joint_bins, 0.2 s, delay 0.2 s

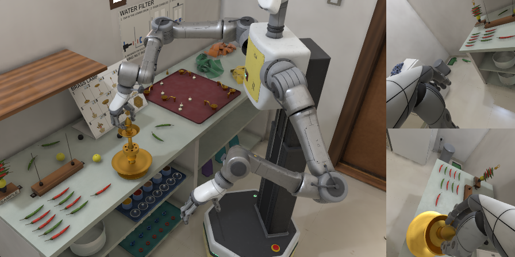R joints 84 32 -83 92 74 -70 56, 661 16 276, -31 -16 -94, 85 39 -35, 35, tips 14 25 134, 26 76 136, 7 76 136, -11 44 67. L joints -18 48 14 135 37 -79 30, 421 501 223, 0 0 -100, -99 -17 0, 104, tips 9 10 133, 25 -112 135, 7 -113 135, -11 -113 131. Torso joints 842. Base. Camera 601 1301 1189, -14 -79 -60, -99 16 2

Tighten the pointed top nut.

132 124 132 115 163 128 23 85 128 128 128 128 128 128 128 128 128 128 128 129 129 130 130 129 131 126 129 255 128 128 128 128 128 128 128 128 128 128 128 128 123 128 128 128
